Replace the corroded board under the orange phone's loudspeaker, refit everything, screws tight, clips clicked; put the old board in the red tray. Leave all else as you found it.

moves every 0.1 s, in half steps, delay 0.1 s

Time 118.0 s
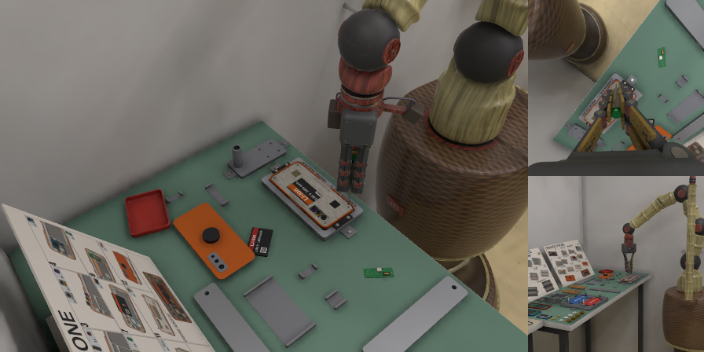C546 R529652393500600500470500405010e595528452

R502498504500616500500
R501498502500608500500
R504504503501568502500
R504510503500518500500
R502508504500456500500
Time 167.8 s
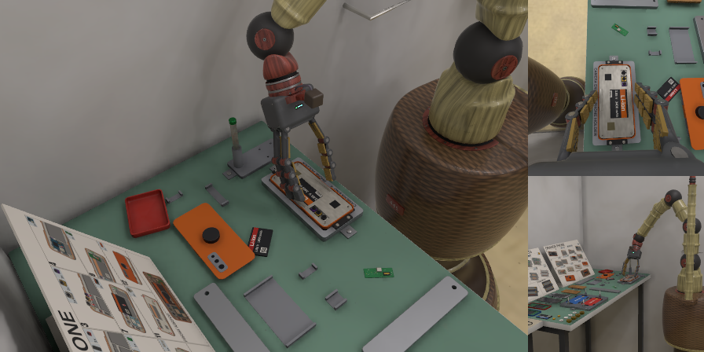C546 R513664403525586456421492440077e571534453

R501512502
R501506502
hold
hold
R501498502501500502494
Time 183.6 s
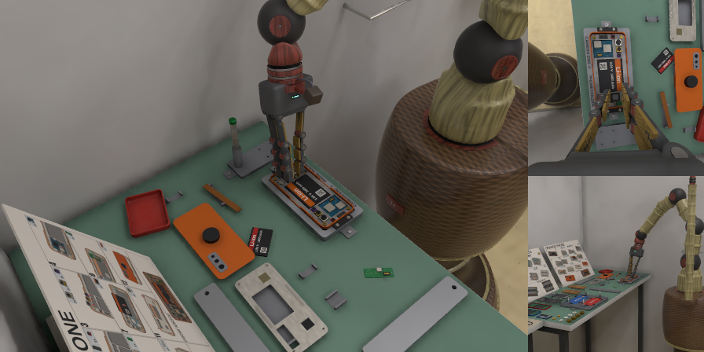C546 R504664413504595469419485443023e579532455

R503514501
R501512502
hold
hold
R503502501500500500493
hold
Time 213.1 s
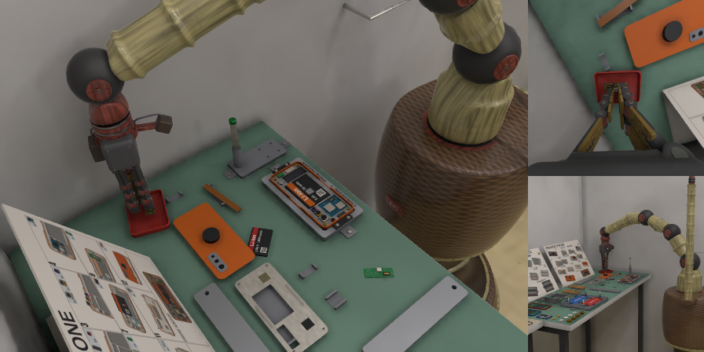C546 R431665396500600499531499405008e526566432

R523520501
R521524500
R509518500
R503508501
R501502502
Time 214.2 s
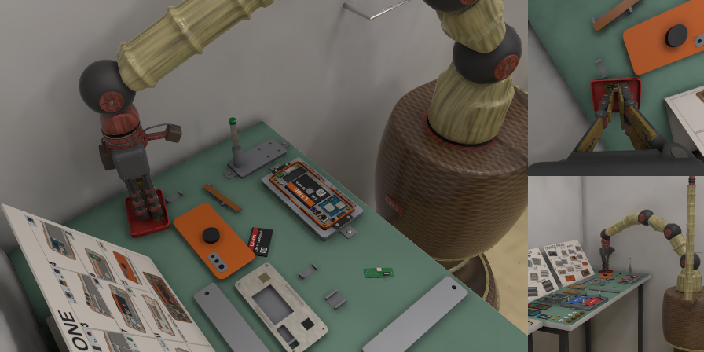C546 R434670396500600499531500405011e527565432

hold
hold
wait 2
R507474501500508500500
R519446497500518500500
R552436486501532502500
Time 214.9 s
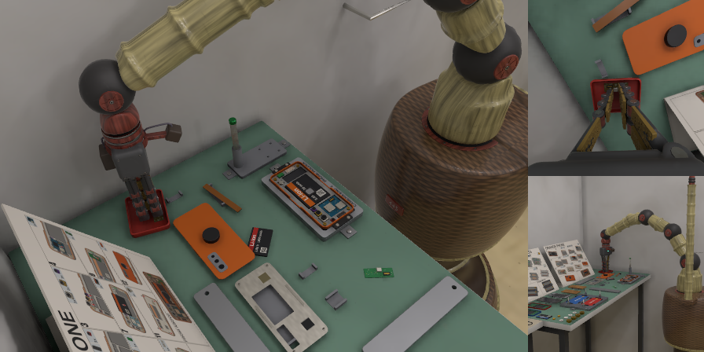C546 R434669396500600500529500404014e527565432

R586448475500544500500
R607466466500552500500
R615484464501556497500
R616496463501556497500
R615498464499554498500
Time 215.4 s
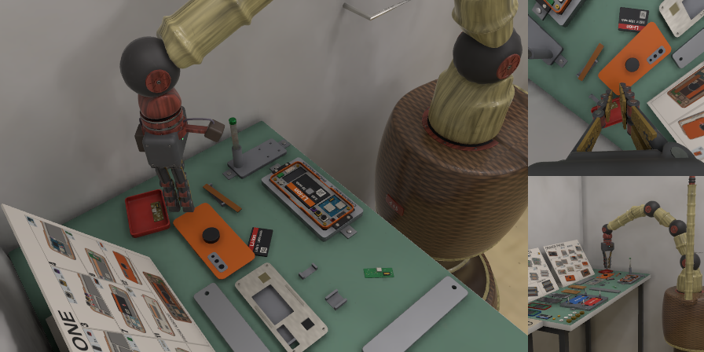C546 R456658389499600500489500401014e545550432

R617496465499554498500
R617496465499554498500
R616498466499554498500
R616498466499556498500
R616498466499556498500
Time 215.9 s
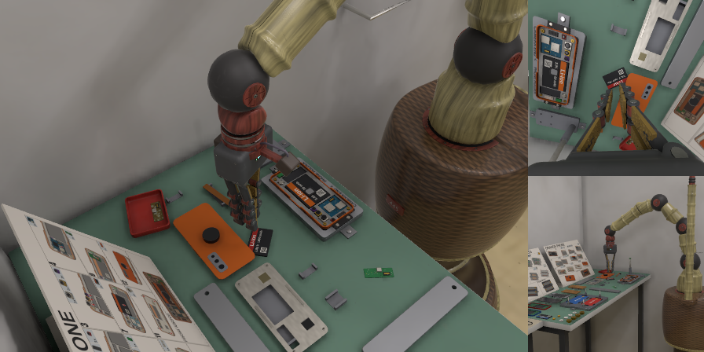C546 R487659379498600500442499419014e564540432

R615496464499554498500
R616498466500554496500
R615498464498554496500
R613502465499554498500
R608508468499552498500
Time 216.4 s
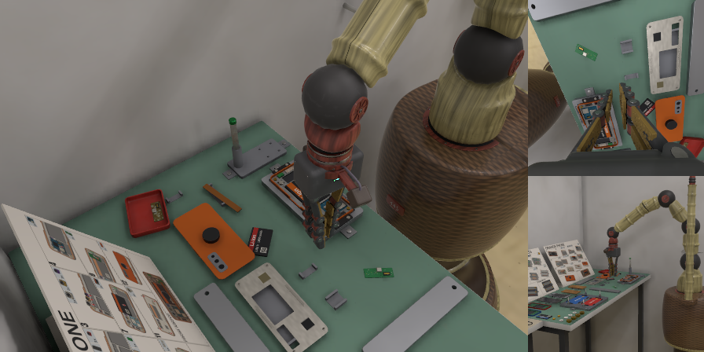C546 R518659369499600500409499458014e580535434

R590522473499546498500
R567530481498538496500
R539532488498526496500
R519530497499518498500
R507518501499510498500
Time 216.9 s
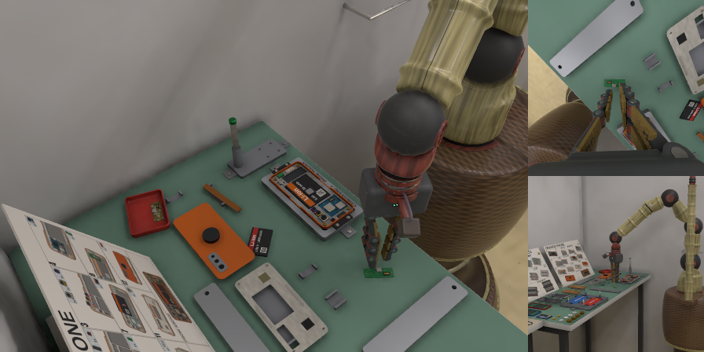C546 R539665362499600500400499495014e587534433

hold
hold
hold
hold
hold
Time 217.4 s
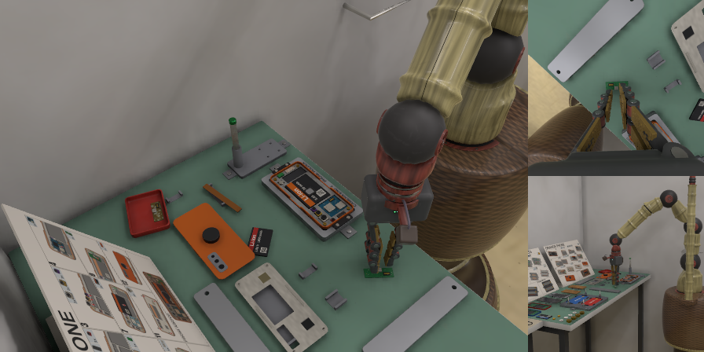C546 R540668362500600499400500499014e586535432

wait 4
R499496503
hold
hold
hold
R500504504
R498512505
R499514503
R501510502
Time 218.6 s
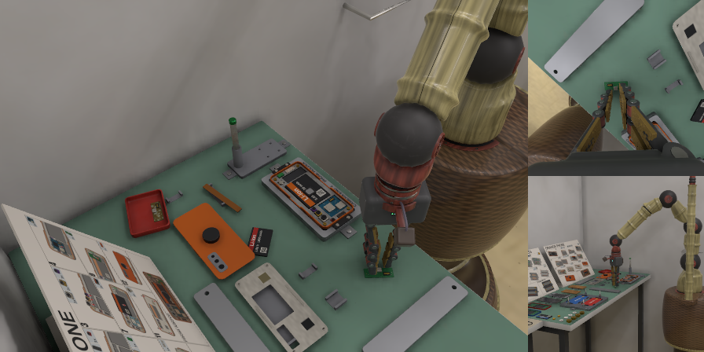C546 R539670363500600499400500499014e586536431

R501506502
R500504504
hold
hold
R501502502500500500493
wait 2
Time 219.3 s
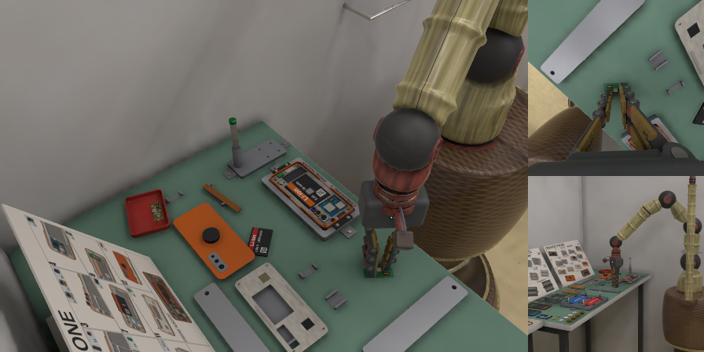C546 R539671362500600499400500499014e585536430

hold
hold
hold
R502500504
hold
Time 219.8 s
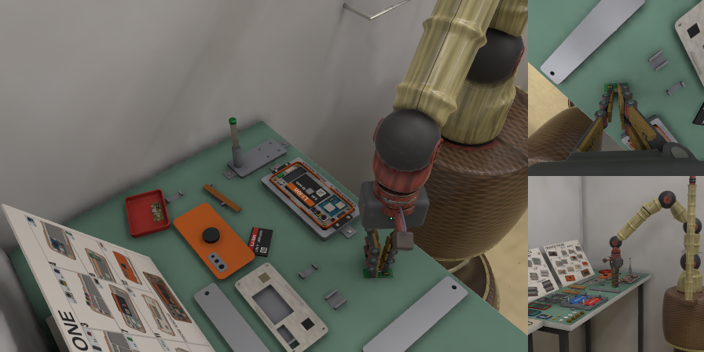C546 R539672362500600499400500499008e585536430

hold
R500496504
R500492504
R502484504
R502480504
R501484502
hold
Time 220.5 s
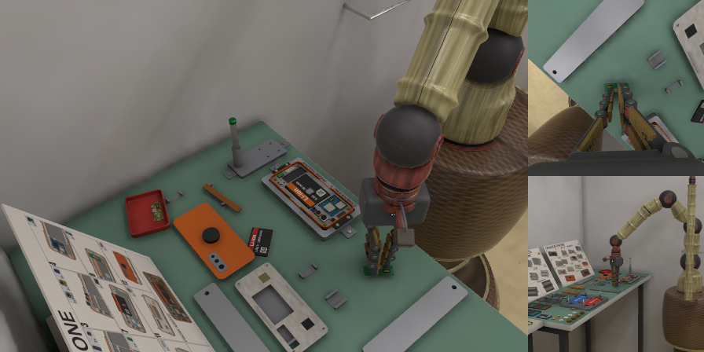C546 R539670363500600499400500499008e586536431

hold
hold
R493474517502492499500
R482452534504484500500
R464450560509476500500
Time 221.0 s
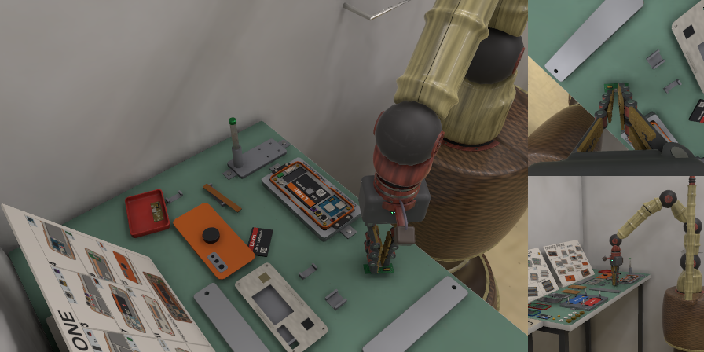C546 R539668363500600500400500497008e586535432

R448466586511472499500
R439482598511470499500
R435492604513468500500
R436498606514466501500
R437498603513466502500
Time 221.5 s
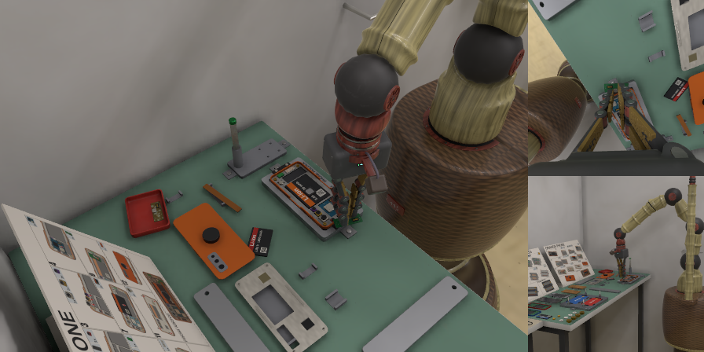C546 R525660385500600508404502472008e586532441

R437498603514468504500
R440500601514470504500
R448504591512472505500
R458508574509476504500
R471514552507482505500
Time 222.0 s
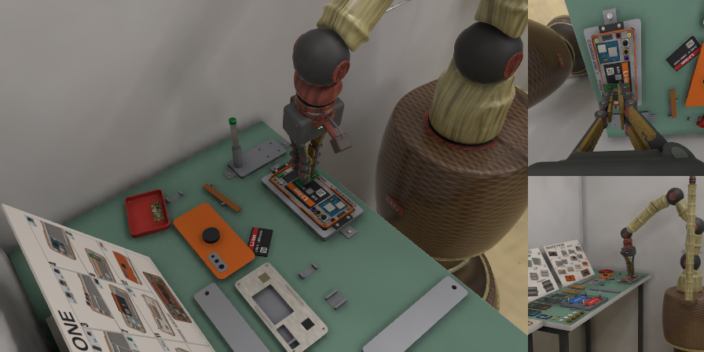C546 R509661411494598517416504446008e584532447

R481518533506488503500
R491512516
hold
hold
hold
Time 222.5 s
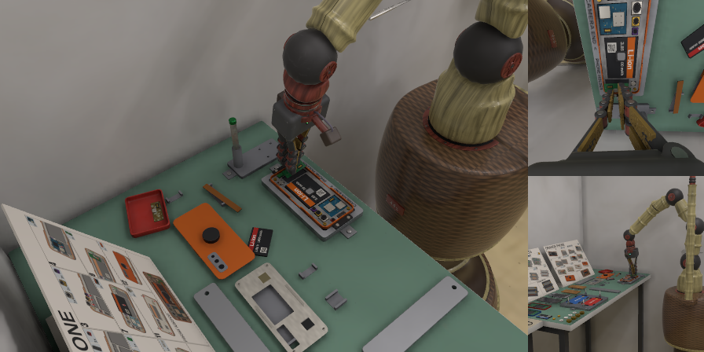C546 R504664418491597520421505439008e582533447

hold
hold
hold
R502502504
R502506504500498500500
R502508504
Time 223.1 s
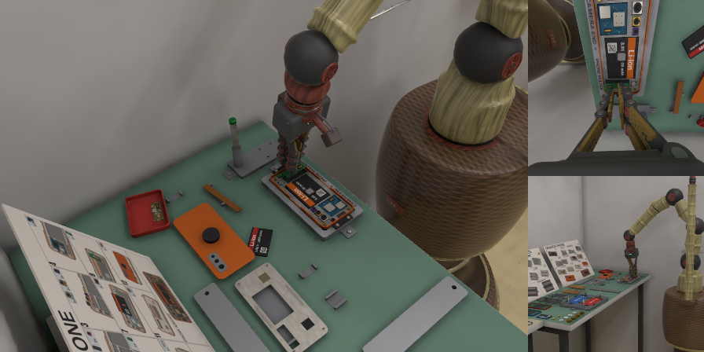C546 R504665419490597520421505439008e582533447

R501506502
R501504502
R501502502
R501500497
R500498496
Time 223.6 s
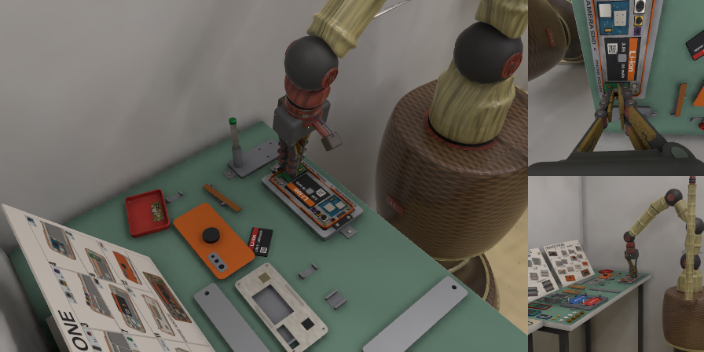C546 R504667418490597521422505438008e581533446

R501498497496502505500
R504500503493502508500
R505498504495502507500
R504498503
hold
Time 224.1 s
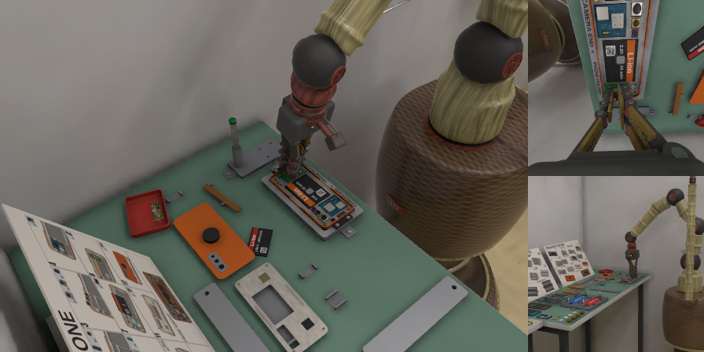C546 R504667418486597517421499439008e583533447

hold
R504500503500500500504
hold
hold
hold
hold
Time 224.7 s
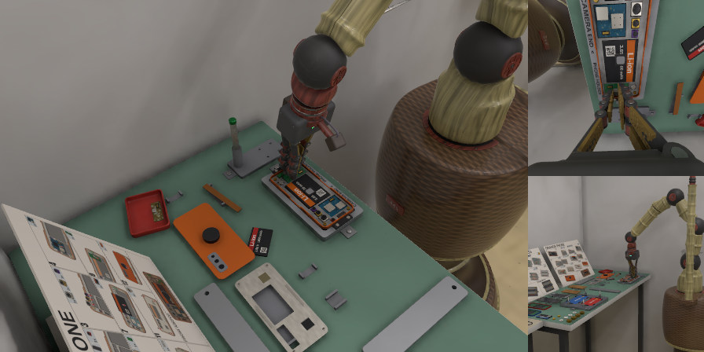C546 R505667418486597518421500439009e583533447

hold
R501498502
R501494502
R501490502
R499486503
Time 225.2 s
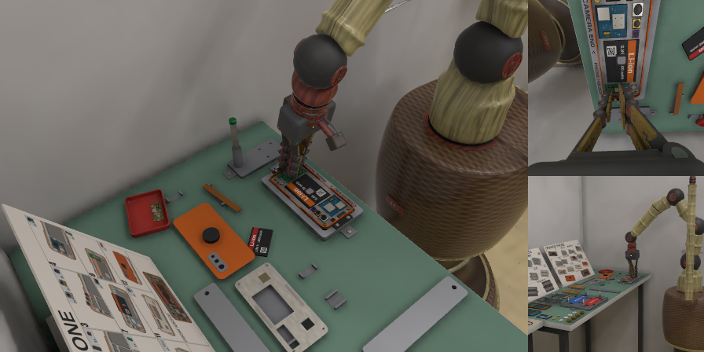C546 R505667418486597518421500439012e583533448

R499486503
R501490502
hold
hold
hold
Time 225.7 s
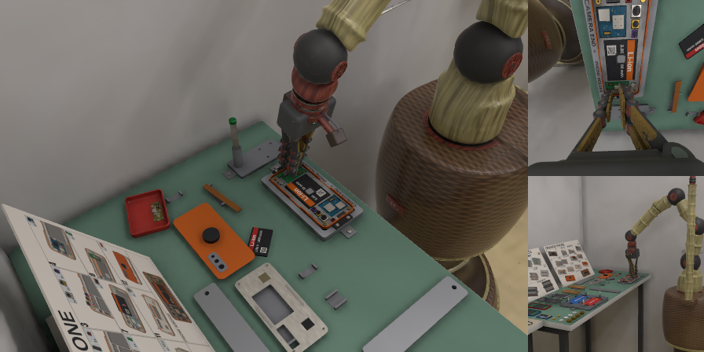C546 R505665418486597518421500439012e584532448

hold
R510492481493500495513
R522488461483500489500
R528490449479500486500
R529494448481500485500
R525496457484500486500
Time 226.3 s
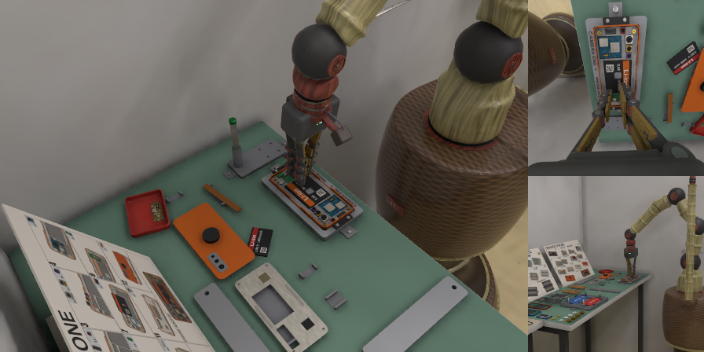C546 R509663409494600507421499439018e585531448

R517496468485500490500
R509496484
hold
hold
hold
hold
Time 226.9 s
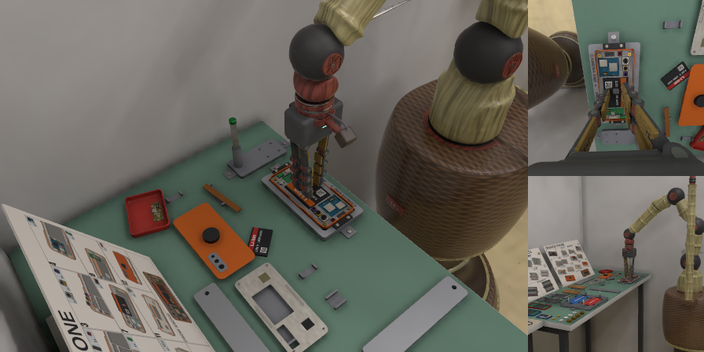C546 R512663403499600500420499439025e584532448

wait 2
R501506502500502500500
R501514502500506500500
R501516502
R501510502
R501508502
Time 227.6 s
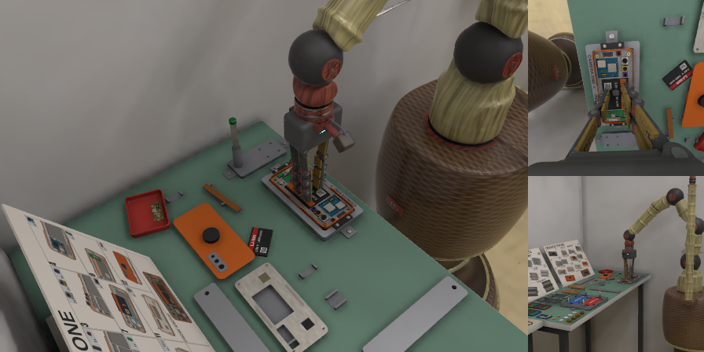C546 R512666403500600500419499441025e583532447

R501504502
R502502504
hold
hold
R501500502500500500491
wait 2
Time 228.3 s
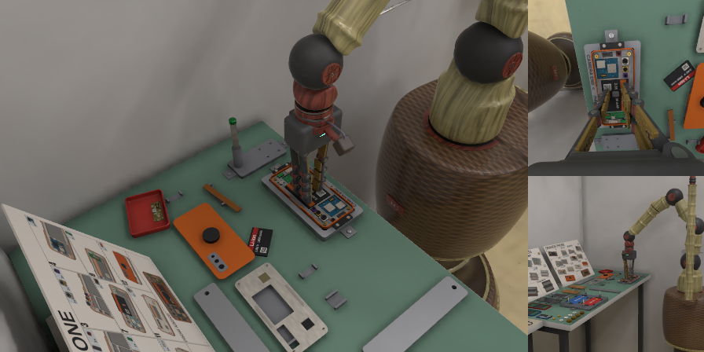C546 R512667403499600500419499442025e582533446

hold
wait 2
R502498504
R502494504
R502488504
R499480503
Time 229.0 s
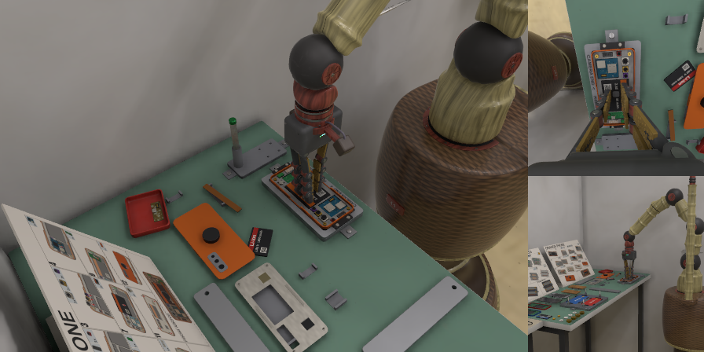C546 R512667403499600500419499441020e582533447

R499482503
hold
hold
hold
R487494518
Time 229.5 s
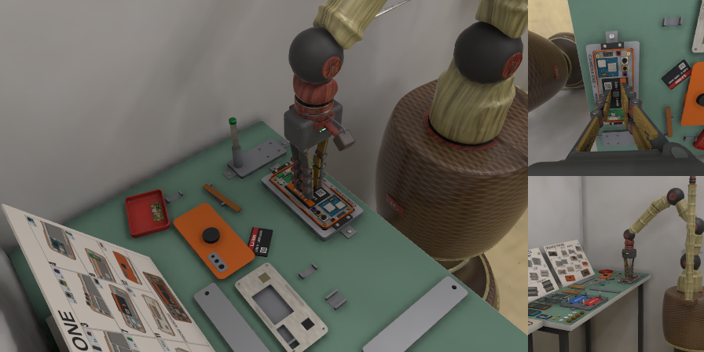C546 R512665403499600500419499441020e583532447

R472492533500498500500
R463494542
R464498544500496500500
R473502535
R481502524
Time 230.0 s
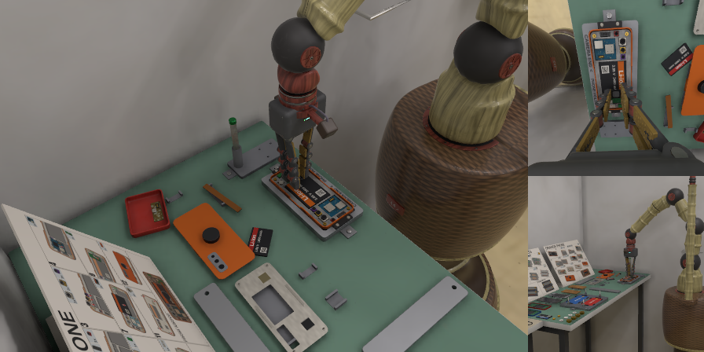C546 R505664411500600499420500440020e580532449

R490502512
hold
R501498502
hold
hold
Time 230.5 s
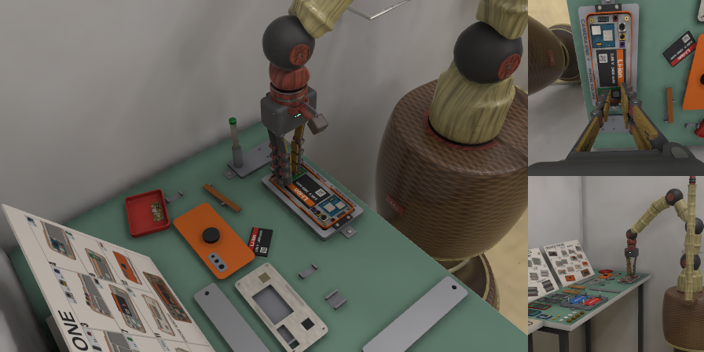C546 R502665414500600500420499440020e579533449

hold
hold
R501502502
R501506502501500502500
R501508502
R501506502
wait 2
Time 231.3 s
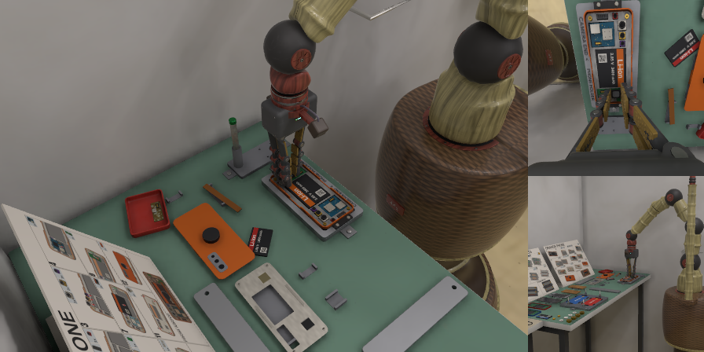C546 R502667414499600500420499440020e578533448

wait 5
R501498502500500500510
R501498502500500500504
hold
hold
hold
hold
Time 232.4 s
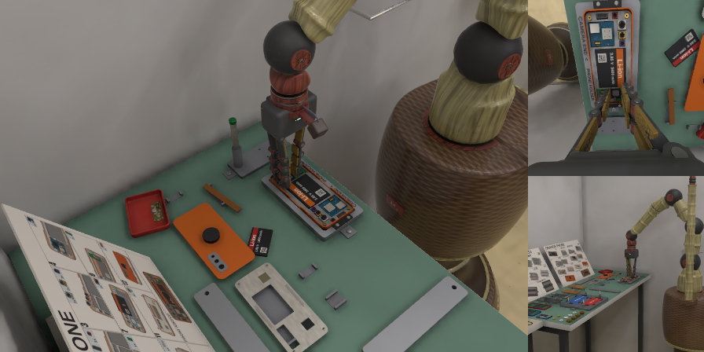C546 R502667414499600500420499440023e578533448

R501496502
R501494502
R501492502
R501492502
R501492502
hold
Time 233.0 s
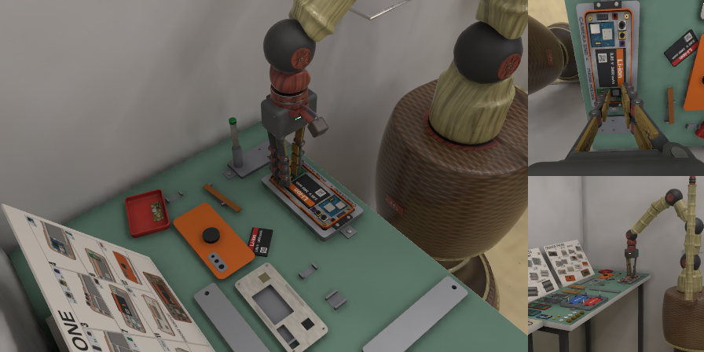C546 R502666414499600500420499440024e578533449

hold
hold
R502496504499500498485
R502494504
hold
hold
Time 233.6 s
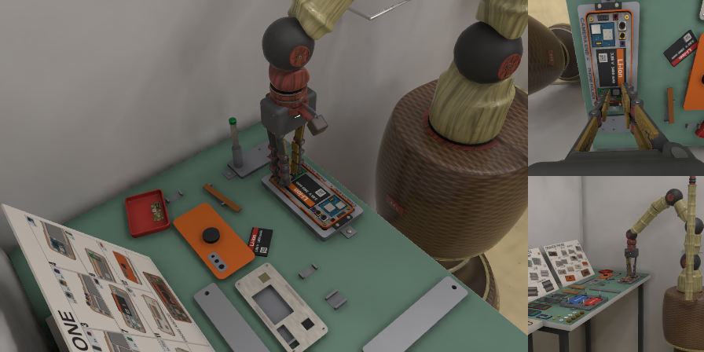C546 R502666414500600500420500440024e578533449

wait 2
R501502502
R501508502
R503512501
R504510503
R506512503
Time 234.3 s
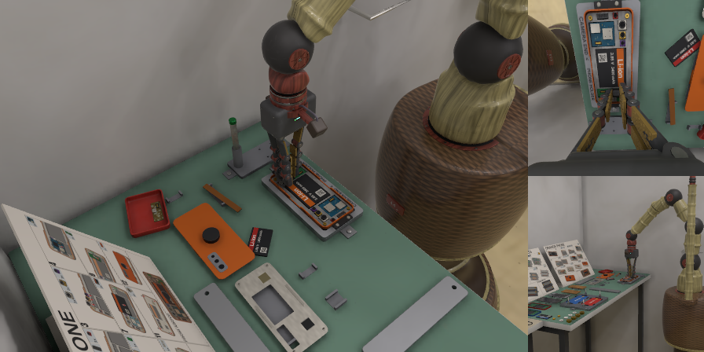C546 R502667414500600500420500440011e577533448

R507516505
R507520505
R509520504
hold
R507518505
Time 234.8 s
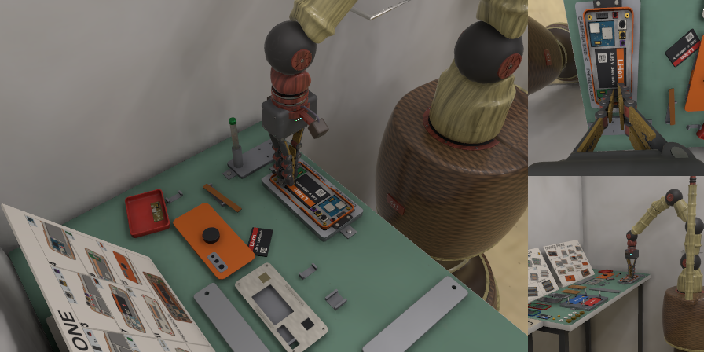C546 R502668414498600499420498440007e578533448

R505508504
R501498502
R501488502
R501480502
hold
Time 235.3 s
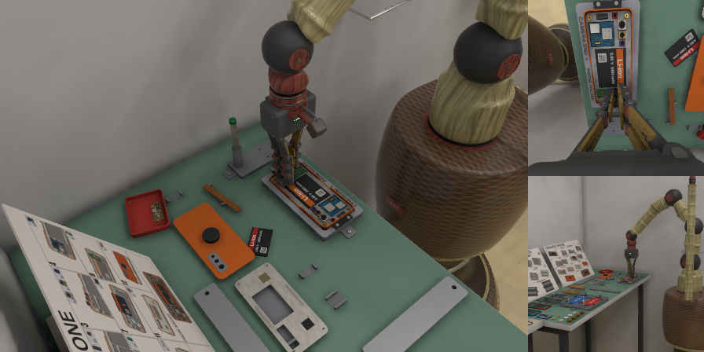C546 R502666414500600500420500440007e577533448

R504492503
hold
hold
R484482491498496501514
R465470480498492501500
R440476464500488500500
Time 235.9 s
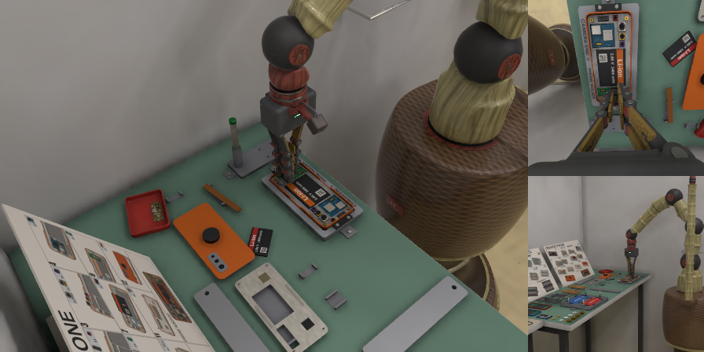C546 R501664413499600499421499439007e578533449

R422488455500486500500
R408496458500484500500
R406498468500484500500
R418504487498488501500
R434510499499490503500
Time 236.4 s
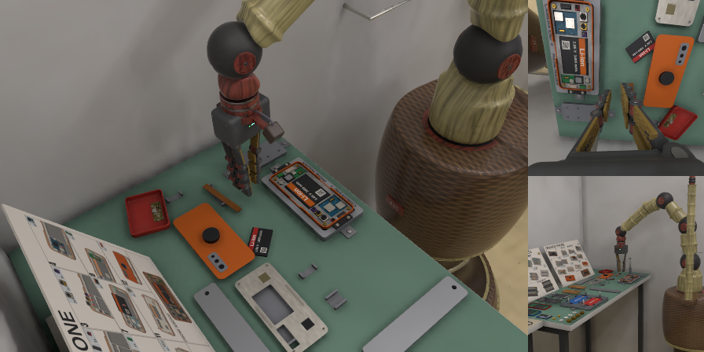C546 R480661403500600500430500429022e562539441

R460518505499492503500
R482524505499494503500
R495516503
hold
hold
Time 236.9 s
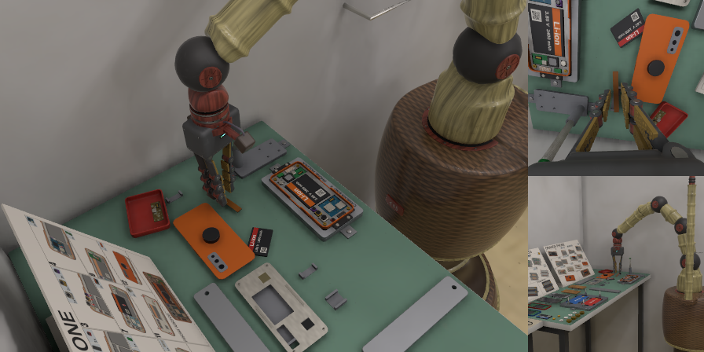C546 R470666403500600500434500425021e553544439

hold
hold
hold
hold
R506506499501502502497
R512514496501504502500
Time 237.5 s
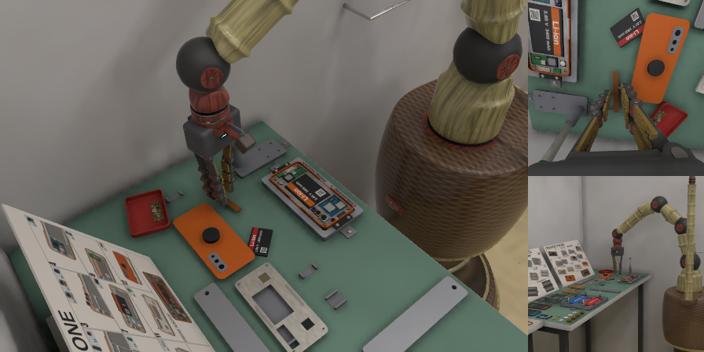C546 R470666403499600500434499425021e553544439

R509518495501502502500
R504512498
R501506502
hold
hold
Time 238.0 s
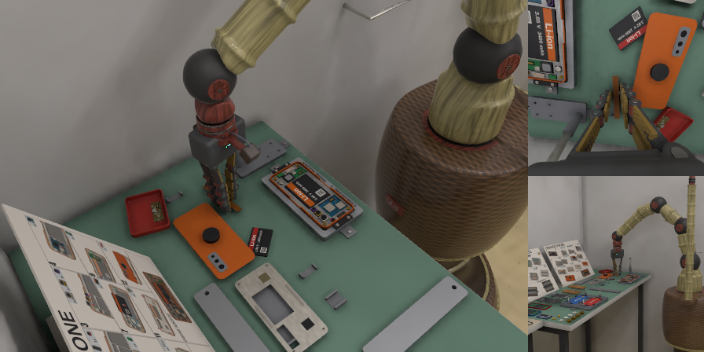C546 R471670402498600500433499426018e553545438

hold
hold
R501498502
hold
hold
hold
R501496502500500500491
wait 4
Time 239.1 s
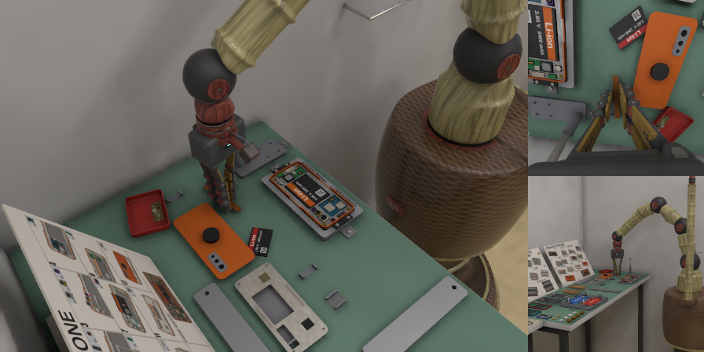C546 R471670402498600500433499426012e553545438

hold
hold
R501494502500500500497
R501490502
R501484502
R503484501
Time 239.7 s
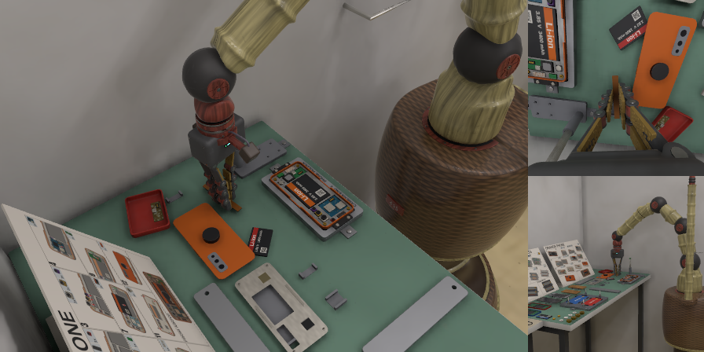C546 R471670402498600501433499426011e553544438

hold
hold
hold
hold
R510474502500504500500
R524452503500506500500
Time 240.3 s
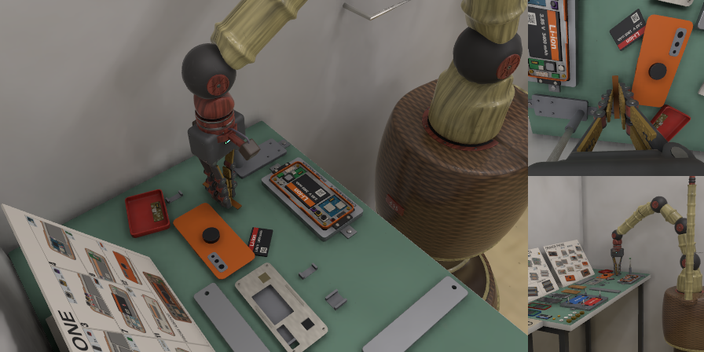C546 R471668402498600501433499426011e554544438

R556456504498508501500
R590478507499510498500
R607492509499510498500
R609494510499510498500
R609498513501512497500
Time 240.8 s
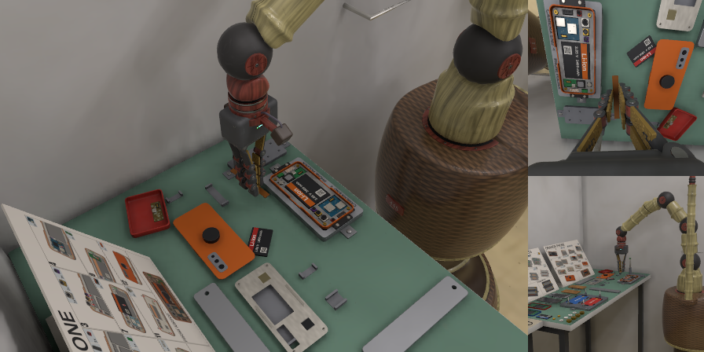C546 R488661403498600500428499431011e569536443

R604500513501512497500
R591504513499508498500
R574508511498506496500
R549514508498506496500
R530518505
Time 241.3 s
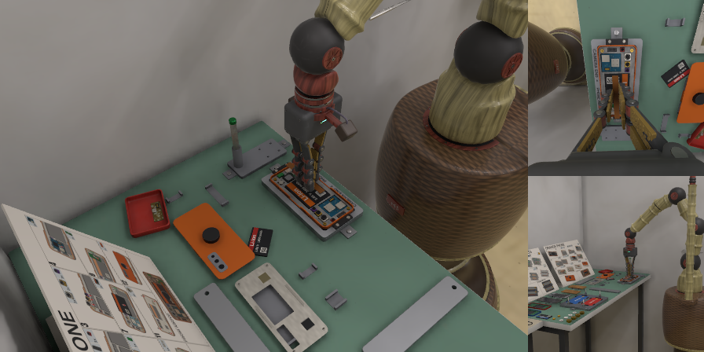C546 R513662405498600499422498438011e586531449

R514510504
hold
R501496502500502500500
hold
hold
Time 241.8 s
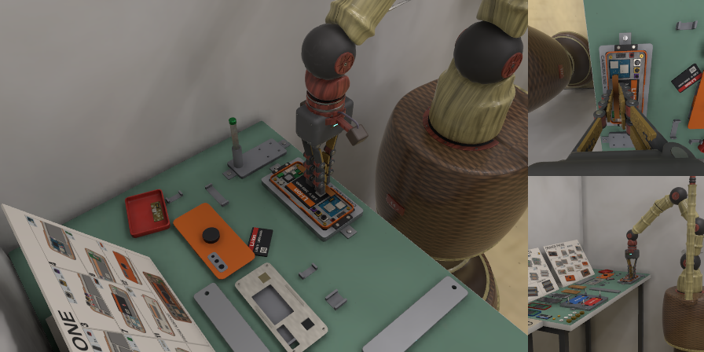C546 R517665406500600499421499439011e587531450

hold
hold
R500504504
R501508502
R501510502
R501506502
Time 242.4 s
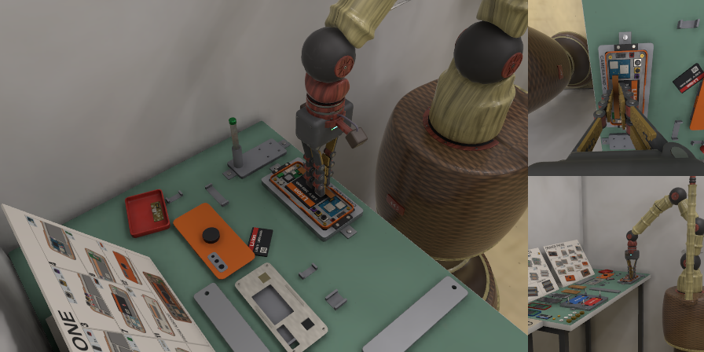C546 R517667406500600499420499440011e587531449

hold
hold
hold
R501498502500500500504
hold
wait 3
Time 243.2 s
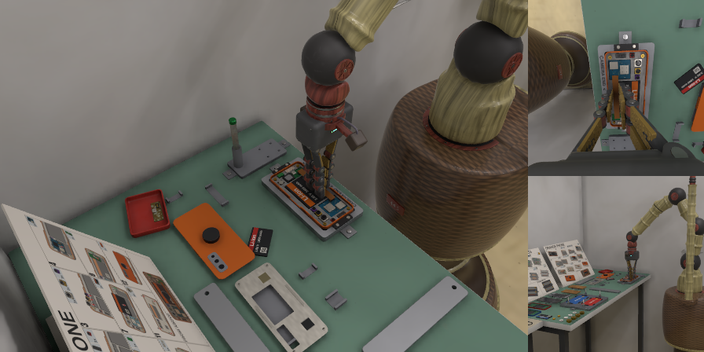C546 R517667406500600500420499440011e586532449

hold
R499496503
R499494503
R501492502
R501492502
